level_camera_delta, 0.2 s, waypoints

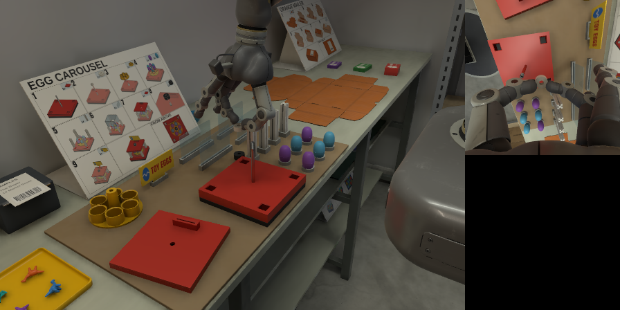R 0 346 767, -16 99 -2, -69 -10 72, 15, tips 0 -22 158, 30 100 174, 0 16 160, -30 100 174. Base. Camera 1314, -2 48 88, 100 4 0

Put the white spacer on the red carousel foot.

R521507477500483502485t500503498i500500500m500494497r500500500 B500500500
